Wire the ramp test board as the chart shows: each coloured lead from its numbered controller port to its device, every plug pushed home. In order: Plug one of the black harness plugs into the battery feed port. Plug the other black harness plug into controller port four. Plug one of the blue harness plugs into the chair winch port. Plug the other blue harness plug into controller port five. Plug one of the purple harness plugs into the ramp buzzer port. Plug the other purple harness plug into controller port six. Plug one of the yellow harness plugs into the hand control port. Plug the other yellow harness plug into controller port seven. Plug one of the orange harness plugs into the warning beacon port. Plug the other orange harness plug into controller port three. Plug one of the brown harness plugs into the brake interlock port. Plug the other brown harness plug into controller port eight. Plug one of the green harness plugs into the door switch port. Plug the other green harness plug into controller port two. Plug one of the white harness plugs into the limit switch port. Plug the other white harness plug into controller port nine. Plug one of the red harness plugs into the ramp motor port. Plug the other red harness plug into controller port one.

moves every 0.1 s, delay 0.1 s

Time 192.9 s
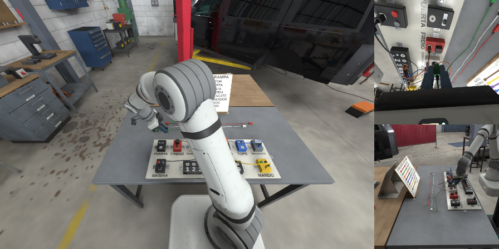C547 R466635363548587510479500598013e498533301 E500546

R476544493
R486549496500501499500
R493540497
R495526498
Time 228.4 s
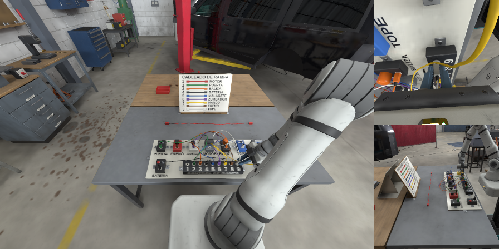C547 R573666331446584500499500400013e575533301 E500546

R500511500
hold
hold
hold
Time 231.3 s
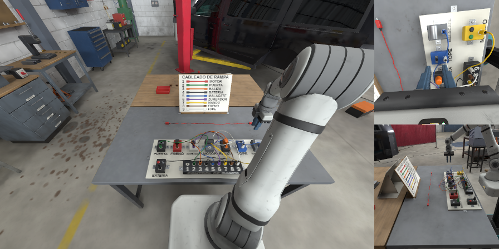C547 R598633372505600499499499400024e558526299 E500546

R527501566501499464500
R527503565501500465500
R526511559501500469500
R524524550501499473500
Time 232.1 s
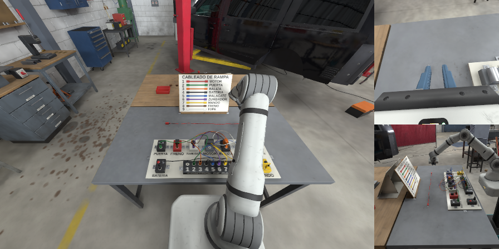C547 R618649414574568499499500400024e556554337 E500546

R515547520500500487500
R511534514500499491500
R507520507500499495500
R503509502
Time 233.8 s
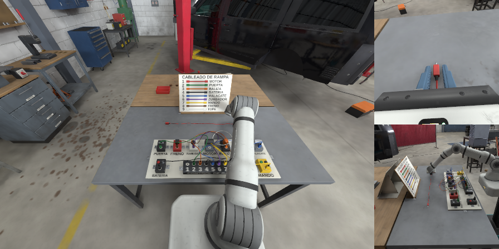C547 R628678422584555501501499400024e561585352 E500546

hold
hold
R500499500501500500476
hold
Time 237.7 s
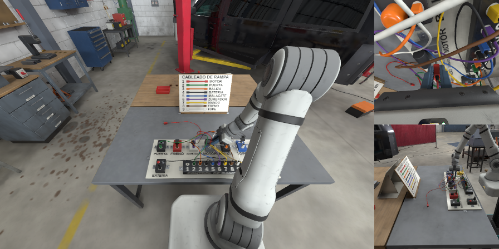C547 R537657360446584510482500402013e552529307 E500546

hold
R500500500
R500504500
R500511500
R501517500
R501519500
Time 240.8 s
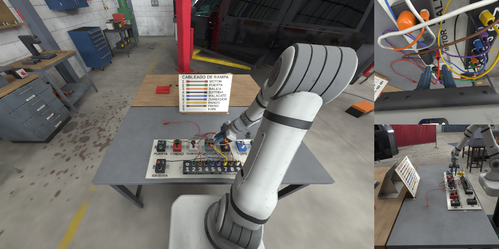C547 R541648361446584510482500402024e553527303 E500546

R478460519498515492500
R475476520496523488500
R474489521494528487500
R476496520493529487500
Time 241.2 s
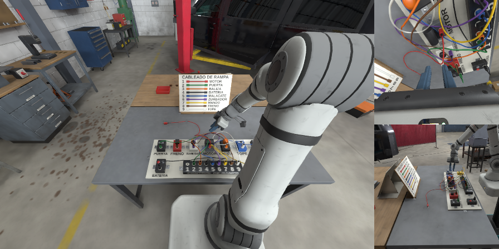C547 R531633370464591518454499411024e541520289 E500546

R477499520492529487500
R477499520491529488500
R476499520490530489500
R474500521487532490500
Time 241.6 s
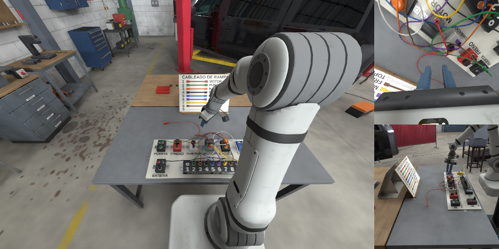C547 R523633377485597517426500432024e536521291 E500546

R471500523485535491500
R470500525483537492500
R470500525482537494500
R470500524481537497500
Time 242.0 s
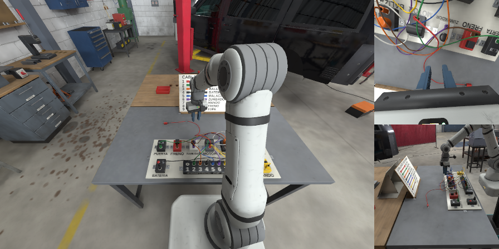C547 R511633386501600497403500475024e528527305 E500546

R470500524481536500500
R469500525481536502500
R470500525482536504500
R470500525482537507500
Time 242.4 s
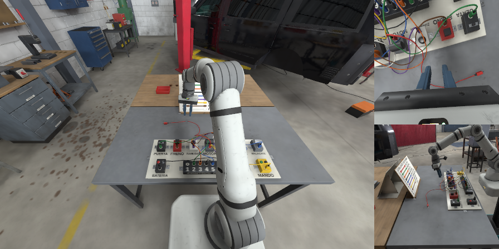C547 R498632396493596472403501525024e522541325 E500546

R470500525483537510500
R470501525485536512500
R470504525487536513500
R470515524489535515500
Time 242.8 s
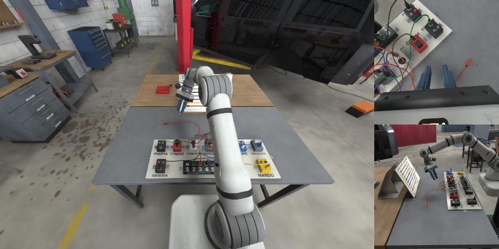C547 R486633406464585461428501569024e522556340 E500546

R470528523491533516500
R469543522493532516500
R469551521494531515500
R471555520496529515500
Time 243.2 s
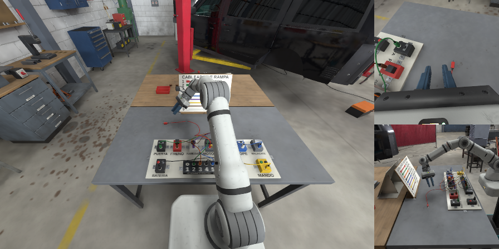C547 R473646415433569475465501594024e525565346 E500546

R474552519498527514500
R481540514500521511500
R488526509501515507500
R495512505501508503500
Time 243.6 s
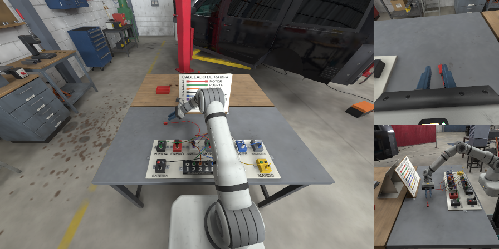C547 R464664422417556497496501600024e524574351 E500546

R499505502
hold
hold
R497503500500497500500
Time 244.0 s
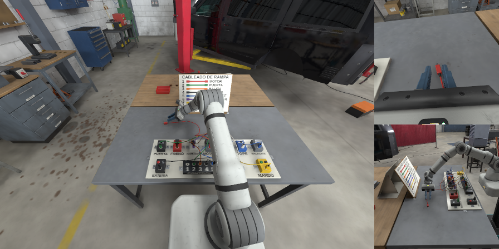C547 R463667423416554501501500600024e523576351 E500546

R494507501500494501500
R490514502500490501500
R488518502500488500500
R489519501500491500500
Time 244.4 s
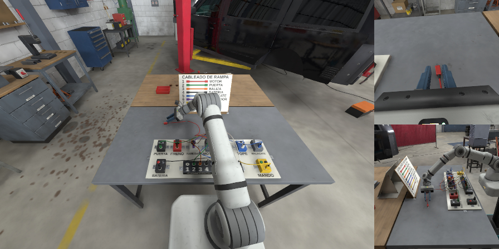C547 R460670424416554492491500600024e522582354 E500546

R492518500500495500500
R495513499
R497509499
R498504500
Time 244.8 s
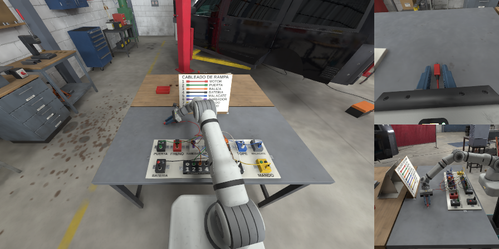C547 R457677424417554486484501599024e519592356 E500546

R500502500
hold
R500500500500500500476
hold
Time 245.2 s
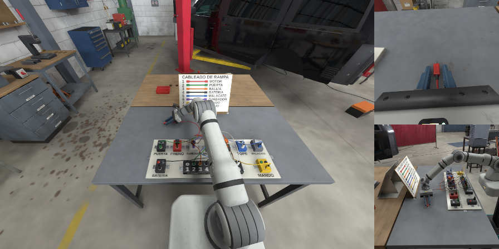C547 R457678424417554486484500599024e519593357 E500546

hold
hold
hold
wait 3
R502495500
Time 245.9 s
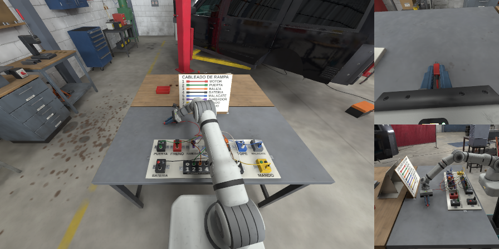C547 R457678424417554486484500599013e519593357 E500546

R504488499
R509473497501501497500
R514460495502501493500
R520448491502501488500
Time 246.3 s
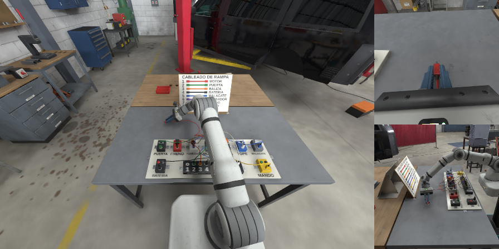C547 R459671423418556488485500599013e520588355 E500546

R525442487502501485500
R527438485502501483500
R528438483502501481500
R527447476503502479500
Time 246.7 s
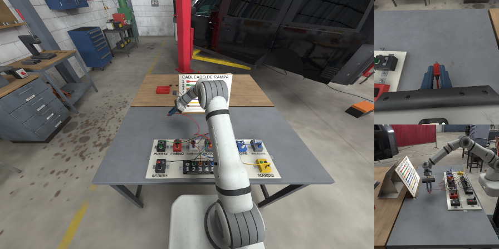C547 R469647418431572491487500599013e522563345 E500546

R525459466503502477500
R523475452503502475500
R521488441502502472500
R520497434502503470500
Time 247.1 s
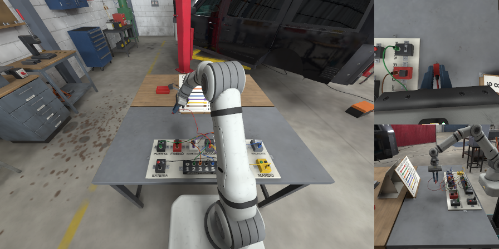C547 R479633402458590496490500600013e522541326 E500546

R519499432502503469500
R519500431502503469500
R519501431502503469500
R520501431501503469500
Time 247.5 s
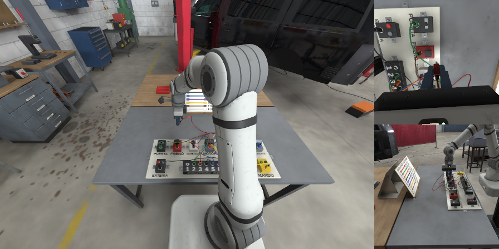C547 R486633375498600500495500600013e519527304 E500546

R520501432501503469500
R519503434501503471500
R518507438500503473500
R515519449500502479500
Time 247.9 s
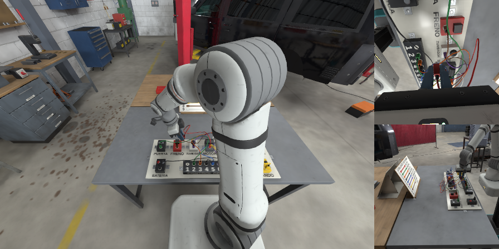C547 R494634347538593501499499600013e516522289 E500546

R511532462499502485500
R507543475499501492500
R504546485
R502538491
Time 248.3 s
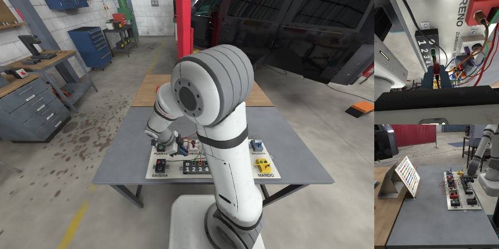C547 R498647333555584499501500600013e508525290 E500546

R501526494
R500512497
hold
R500500500
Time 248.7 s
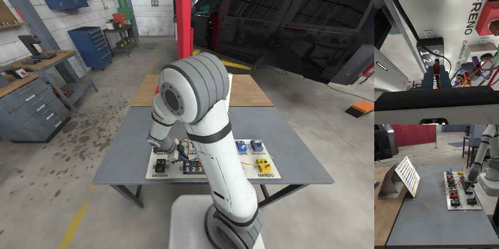C547 R498657331554584499501500600013e502529296 E500546

hold
R500500499
R500498492
R500497484
R501503483
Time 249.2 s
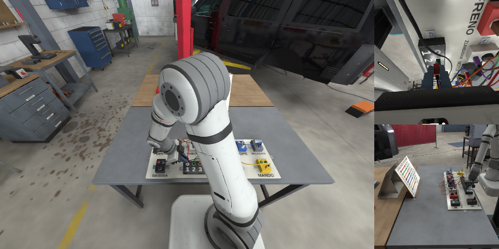C547 R498656329554584499501500600013e502529295 E500546

R501512488
R500519496
R499519502
R500512508
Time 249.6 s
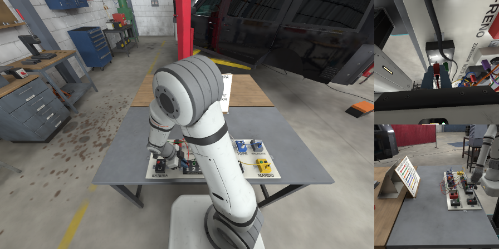C547 R498662325554584499501500600013e499530295 E500546

R500505513
R500500514
R500500512
R500501508
